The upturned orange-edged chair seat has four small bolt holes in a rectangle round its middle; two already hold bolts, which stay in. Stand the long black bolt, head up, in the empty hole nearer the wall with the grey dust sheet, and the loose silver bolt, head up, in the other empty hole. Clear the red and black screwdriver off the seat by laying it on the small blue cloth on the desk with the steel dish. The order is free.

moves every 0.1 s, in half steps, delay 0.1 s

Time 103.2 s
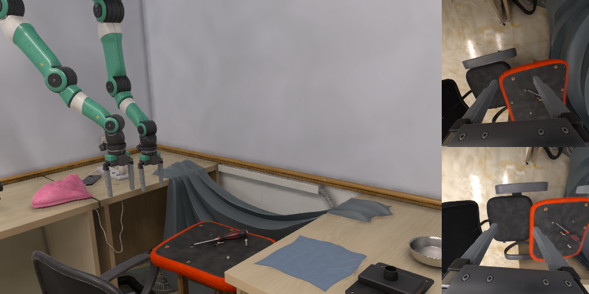C513 R402622601500600500570500571080e359518607 L420637655500600500570500571080e389531682

hold
R517498499498500493500 L513494495497498497500
R542494502498500482500 L534486488496492493500
R582484503498502465500 L567472478490486488500
R619474505496502449497 L600458470485480481500
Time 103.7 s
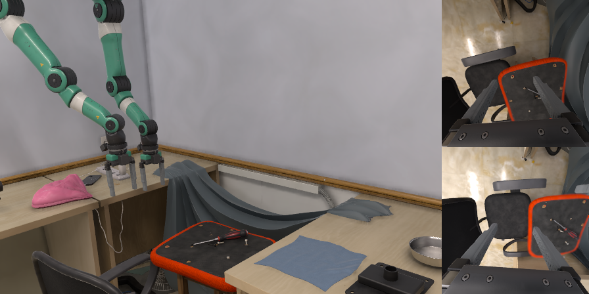C513 R408621602508600499570495571080e359518607 L425635653503600498568500574080e389531682

R642458507497502436500 L622446469482476475500
R652444511496502431500 L632438476482474472500
R648428512498502429500 L634432486484472471500
R643412517499502428500 L633426496484472471500
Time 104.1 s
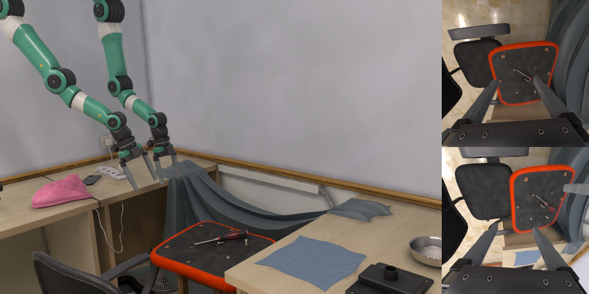C513 R432613603544590497565471571077e358519609 L446626649518598489556499583080e391531681

R632398517499500428500 L632420506484474471500
R622386513499500428496 L626418515485474469500
R609376509498500426500 L622414525488474469500
R599366503496500428495 L620412533488474469500
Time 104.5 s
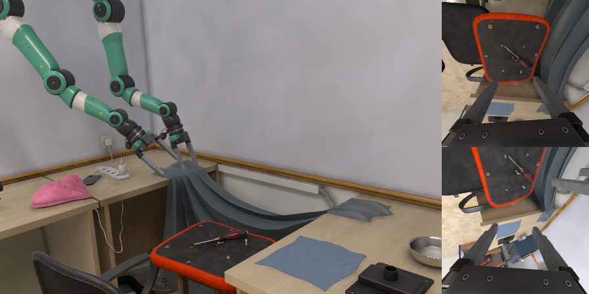C513 R453596605576565496548449571073e356520610 L467612651536592485542498591080e393531681

R582356500496500428500 L614408542491474469500
R571348498498500429500 L610406549491474469500
R554346496505504431500 L602402558492476471500
R539346493518510432496 L597400564492476471500
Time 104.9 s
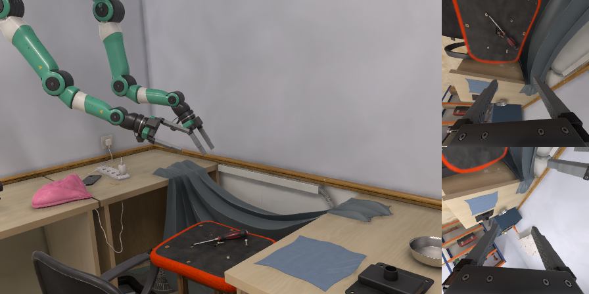C513 R466571605595530495524434571072e354521611 L486596658554583486528498596080e395530682

R522354485542520435500 L590398571493476469500
R506368473569528438500 L583396575496474469500
R493386455590534442500 L576394580496474469500
R481406441600538446496 L569392584498476470500
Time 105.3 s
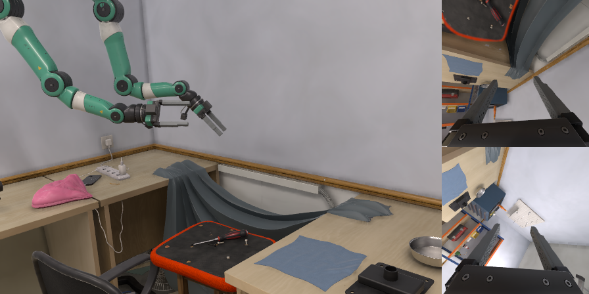C513 R468548601599498485504410544068e353522612 L500579670569572492514498599080e398530682

R470434430605542450500 L561392590498476470500
R458458422606544454500 L552390593498476470500
R448488421608546458500 L545390595499476469500
R441516423609546463496 L538388596501476470500
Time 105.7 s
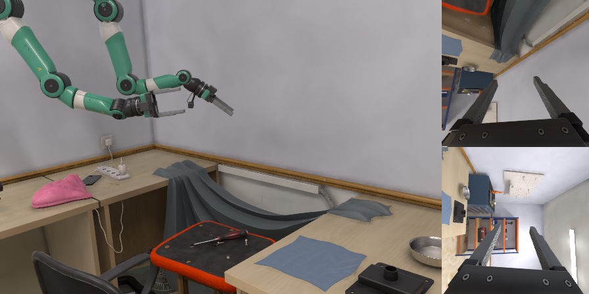C513 R462539589590489457481403486064e351523614 L510561685580560500501498600080e400530684

R436550437609548468500 L530386600502476469500
R431578451610550474500 L522386603503476470500
R427602475611550481500 L513386603503476470500
R425620501611548490496 L506386602505476472500
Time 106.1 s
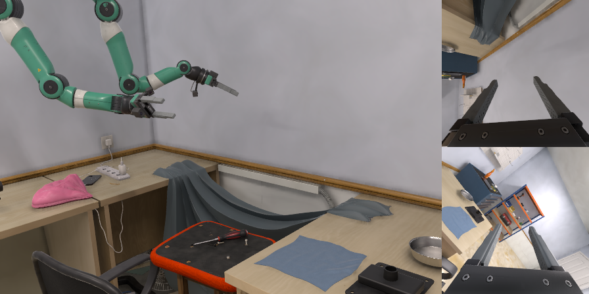C513 R451549580573510433456432441060e348524616 L514542702588545512487499599080e401530686

R426632529609544498500 L497384602505478472500
R427634557603540504500 L489384599506478470500
R430628580598536510500 L480384600506476470500
R431616600591530514500 L475384597508476471500
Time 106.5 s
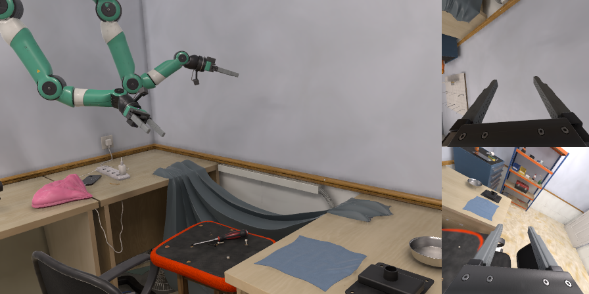C513 R439571587557551436439474425056e346525618 L513523719592530525474499597080e402529688

R441596601578524516500 L468384596508476471500
R452572589563516515497 L459384593509476473500
R468546563541510511497 L457398581509480476500
R483524533521504506497 L462416563508482480500
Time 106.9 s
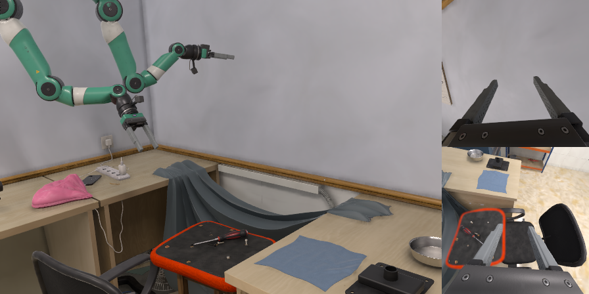C513 R430584602546577455431498428054e344526618 L507504734591514538462500592080e404529691

R493508513509502503500 L474446542505488486500
L485470522
hold
hold
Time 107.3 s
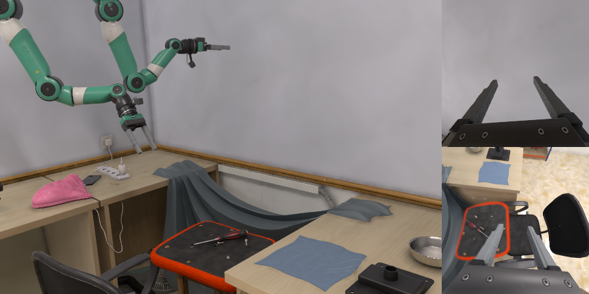C513 R429585604544579457430500428053e344526618 L503497739590508543457500590080e404529692

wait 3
B501500502
B506500511
B516501526
B526503544
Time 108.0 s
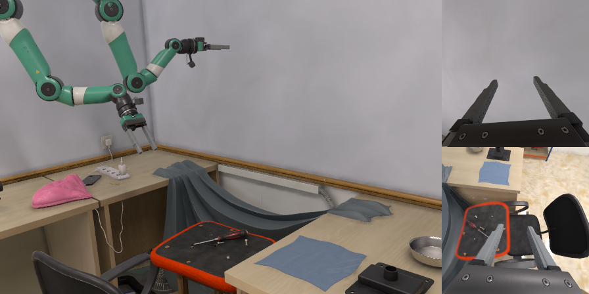C513 R431585604545579458432500427053e347526616 L502497741589507545455500589080e404529692

B534504558
B539504567
B541504570
B539504566
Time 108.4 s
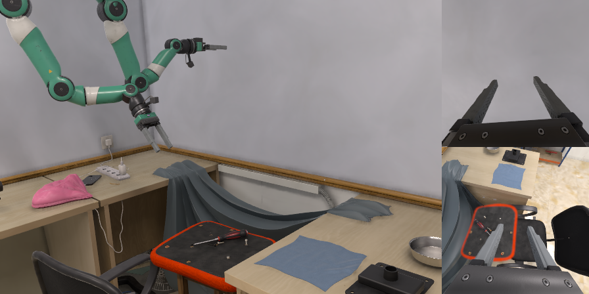C513 R449585609552579466445500416053e365526607 L496497757580507559441500581080e408529691

B534504557
B526503544
B516502527
L499500501 B507500513
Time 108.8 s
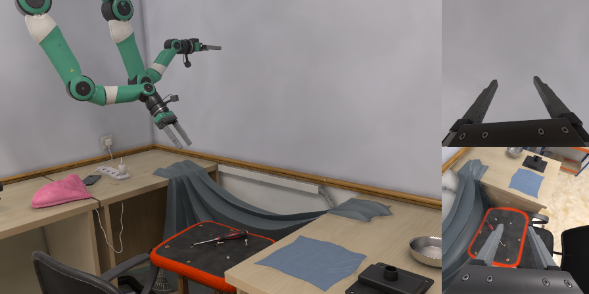C513 R465585617556579475459500409053e380526602 L489497770570507571429500571080e411529692

B507497514
B516495528
B527493547
B536491561
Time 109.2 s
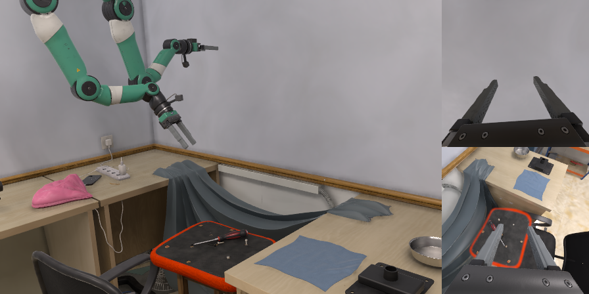C513 R469585619558579478464500407053e387526598 L484497773566507575425500566080e411529690

B540490568
B540490568
B537491562
B530492551
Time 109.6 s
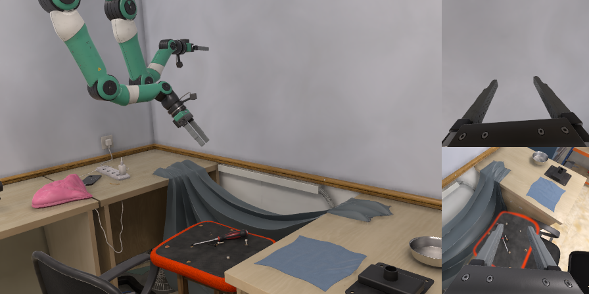C513 R484585627561579489483500401053e407526591 L468497781550507586414500551080e413529686

B521494536
B510497518
B506497512
B509493520
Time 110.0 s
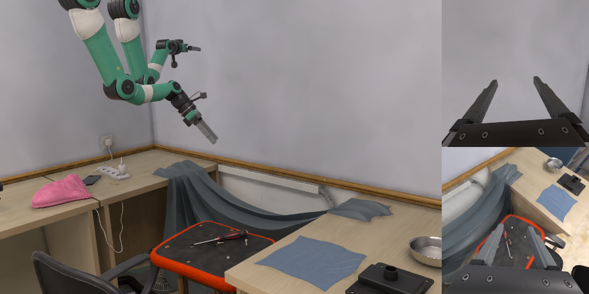C513 R490585632561579495492500400053e415526589 L461497784542507590409500542080e414529684

B518487538
B526482554
B532478565
B534477569
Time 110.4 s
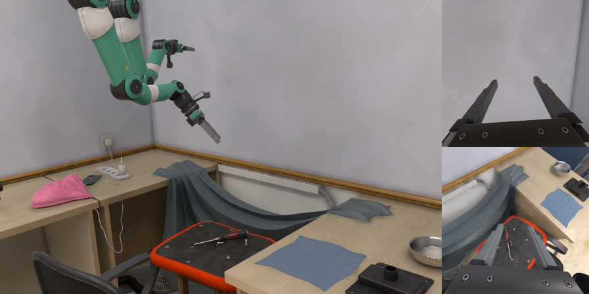C513 R495585636562579502504500400053e428526584 L448497784531507595405500531080e414529678

B533477567
B529480559
B522484547
B514490530
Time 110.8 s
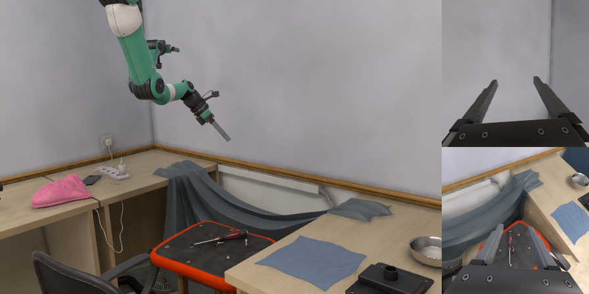C513 R503585643560579513522500402053e445526580 L430497780514507599401500514080e415529670

B506496513
hold
hold
hold
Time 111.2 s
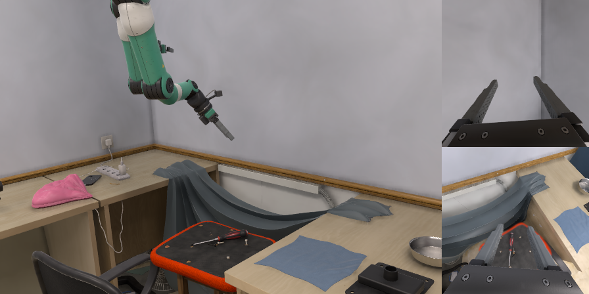C513 R504585645559579516526500403053e447526579 L426497779510507599400500510080e415529669

hold
hold
R500502500 L500502500
R500506500e500506500 L500506500e500506500
R500514500e500514500 L500516500e500514500
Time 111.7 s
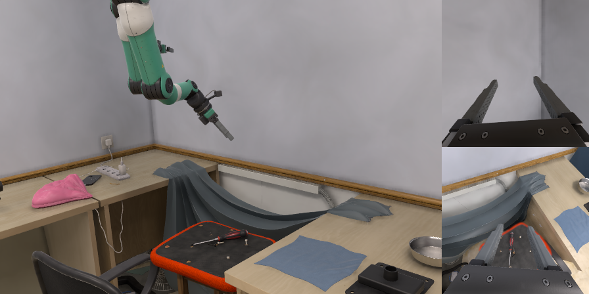C513 R504586645559579516526500403053e447526579 L426497779510507599400500510080e415529669

R500524500e500526500 L500524500e500524500
R500532500e500534500 L500532500e500534500
R500540500e500542500 L500540500e501542501
R500548500e500548500 L500548500e500548500
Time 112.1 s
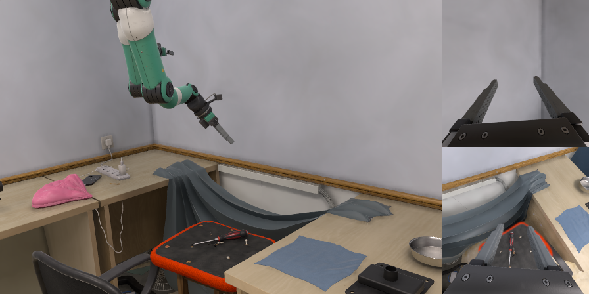C513 R504590645559579516526500403053e447531579 L426502779510507599400500510080e415534669

R500556500e500552500 L500556500e500552497
R500564500e500552503 L500564500e498556493
R500562500e501554501 L500564500e500556494
R500560500e501554501 L500562500e498556496
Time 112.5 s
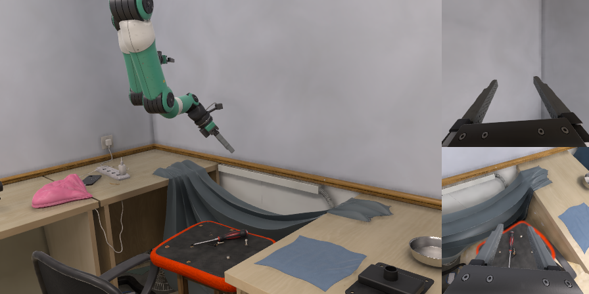C513 R504601645560579516526500403053e447540580 L426512779510507599400500510080e415543668

R500556500e500554500 L500556500e500554500
R500554500e500554500 L500554500e500554500
R500552500e500554500 L500552500e500554500
R500554500e500554500 L500554500e500554500
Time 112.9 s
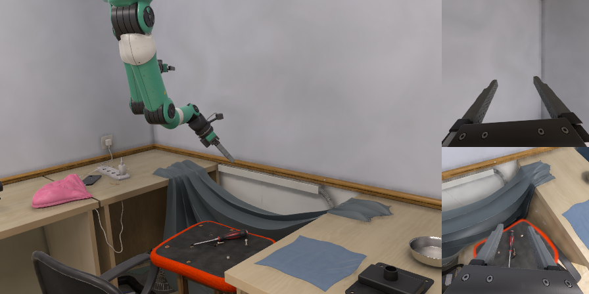C513 R504610645560579516526500403053e447549580 L426521779510507599400500510080e415552668

R500556500e500554500 L500554500e500554500
R500554500e500554500 L500554500e500554500
R500550500e500554500 L500552500e500554503
R500552500e500554500 L500554500e500554500
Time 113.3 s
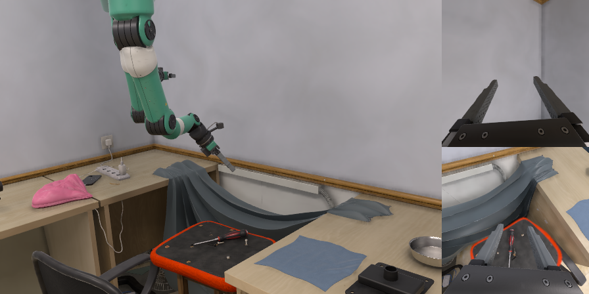C513 R504619645560579516526500403053e447558580 L426530779510507599400500510080e415561668

R500554500e500554500 L500552500e500554500
R500554500e500554500 L500552500e500554500
R500554500e500554500 L500554500e500554500
R500554500e500554500 L500554500e500554500
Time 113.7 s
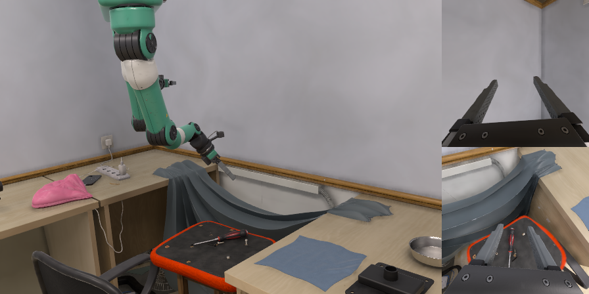C513 R504628645559579516526500403053e447567580 L426539779510507599400500510080e415570668

R500554500e500554500 L500554500e500554500
R500552500e500554500 L500552500e500554500
R500554500e500554500 L500554500e500554500
R500554500e500554500 L500554500e500554500
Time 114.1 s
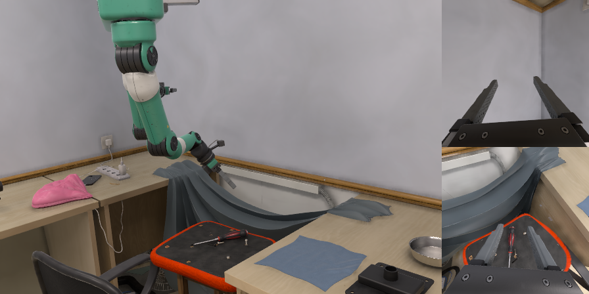C513 R504637645559579516526500403053e447576580 L426548779510507599400500510080e415579668

R500554500e500554500 L500554500e500554500
R500554500e500554500 L500554500e500554500
R500552500e500554500 L500552500e500554500
R500554500e500554500 L500554500e500554500
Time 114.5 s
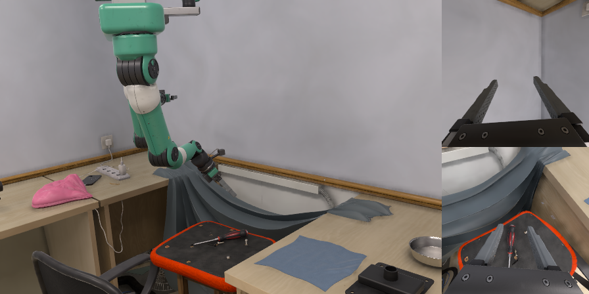C513 R504646645559579516526500403053e447585580 L426557779510507599400500510080e415588668

R500552500e500554500 L500552500e500554500
R500554500e500554500 L500554500e500554500
R500552500e500554500 L500554500e500554500
R500552500e500554500 L500554500e500554500
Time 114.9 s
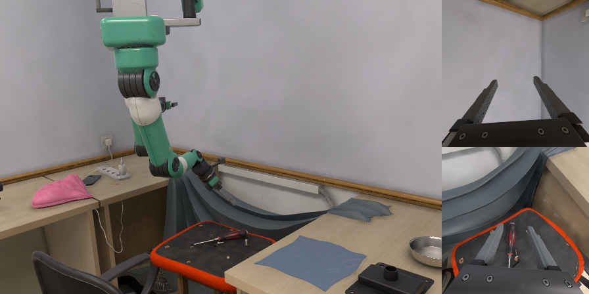C513 R504655645559579516526500403053e447594580 L426566779510507599400500510080e415597668

R500554500e500554500 L500554500e500554500
R500556500e500554500 L500554500e500554500
R500556500e500554500 L500554500e500554500
R500552500e500554500 L500552500e500554500
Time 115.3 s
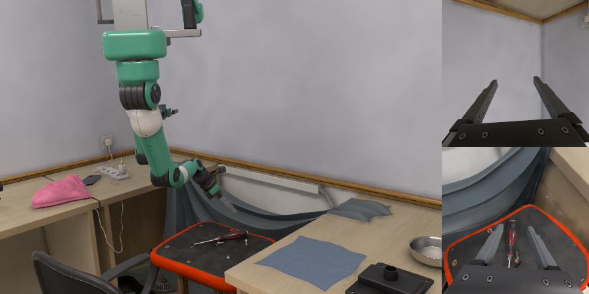C513 R504664645559579516526500403053e447603580 L426575779510507599400500510080e415606668

R500552500e500554500 L500554500e500554500
R500554500e500554500 L500554500e500554500
R500554500e500554500 L500554500e500554500
R500548500e500554500 L500548500e500554503
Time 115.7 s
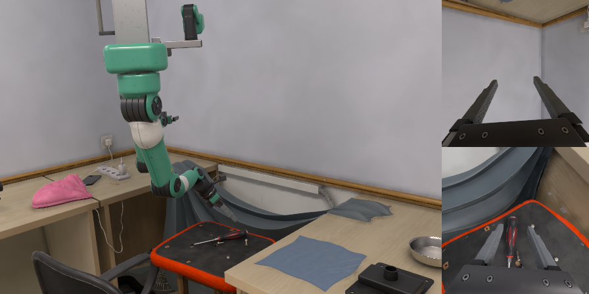C513 R504673645559579516526500403053e447612580 L426584779510507599400500510080e415615668

R500540500e499554499 L500542500e500552508
R500534500e499546499 L500532500e500542508
R500526500e500532500 L500524500e500530506
R500516500e500518500 L500514500e500516503
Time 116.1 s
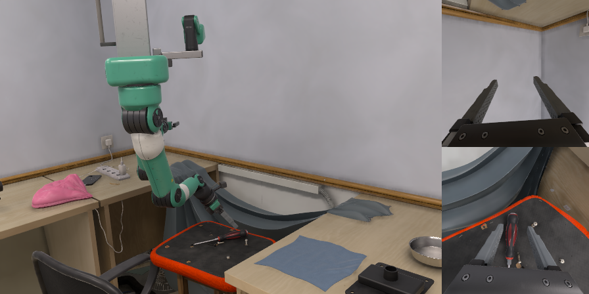C513 R504679645559579516526500403053e447620579 L426590779510507599400500510080e415622669

hold
hold
hold
R502510504
R500520508 L500502500
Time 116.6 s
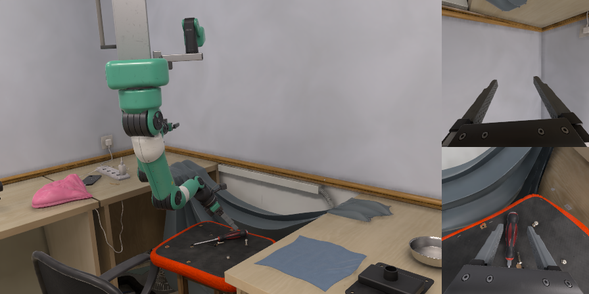C513 R504680645559579516526500403053e447620579 L426591779510507599400500510080e415623669

R502534513500498500500
R500544511500498500497
R500550508
R499550504
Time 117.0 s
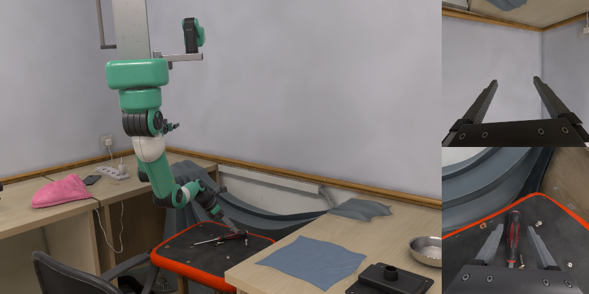C513 R504685647560579516526500403053e448619583 L426591779510507599400500510080e415623669

R500542503
R500530500
R500516500
hold
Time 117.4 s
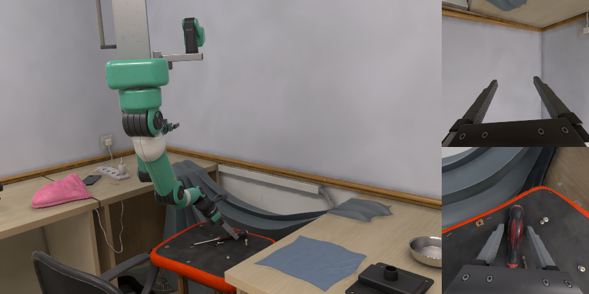C513 R504692647560579516526500404050e449618585 L426591779510507599400500510080e415623669

hold
R500502500500500500460
R500502500500500500460
R500502500500500500460
